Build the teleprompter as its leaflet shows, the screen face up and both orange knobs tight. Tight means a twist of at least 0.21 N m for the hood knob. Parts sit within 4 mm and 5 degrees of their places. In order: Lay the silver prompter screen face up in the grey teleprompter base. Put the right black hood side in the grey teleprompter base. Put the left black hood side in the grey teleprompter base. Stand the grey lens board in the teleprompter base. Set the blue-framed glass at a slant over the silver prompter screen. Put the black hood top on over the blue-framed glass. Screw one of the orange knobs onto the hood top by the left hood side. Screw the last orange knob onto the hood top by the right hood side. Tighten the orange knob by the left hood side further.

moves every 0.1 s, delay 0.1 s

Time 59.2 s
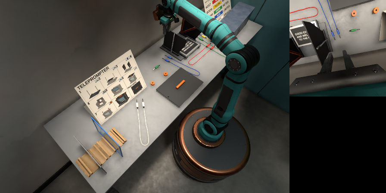C557 R538703515500600500431500427032

R466502434
R467503434
R467502434
R467501435
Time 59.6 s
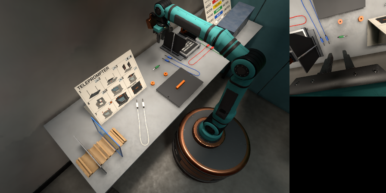C557 R527704494500600500431501427032

R467500435
R467498435
R467498435
R467498435500501500500
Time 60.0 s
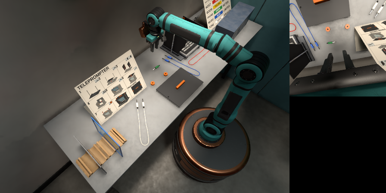C557 R516704473500600501431501427032

R467498435
R467498435
R467498435
R467499435
